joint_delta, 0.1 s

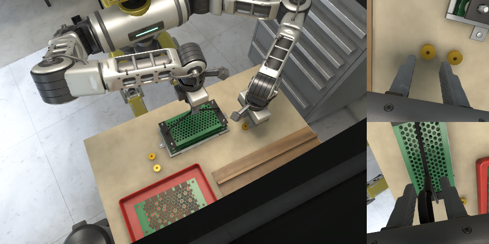R joints 121 9 -101 95 120 -83 -9, 369 31 194, 0 0 -100, 100 -1 0, 34. L joints 95 48 -98 104 92 -85 -35, 444 209 61, 1 0 -100, -100 0 -1, 34. Torso joints 349. Base. Camera 705 -120 850, -41 14 -90, 43 90 -5

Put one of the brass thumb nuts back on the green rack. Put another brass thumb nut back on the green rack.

R507500510491508485496500 L500500500500500500500500 B500500500
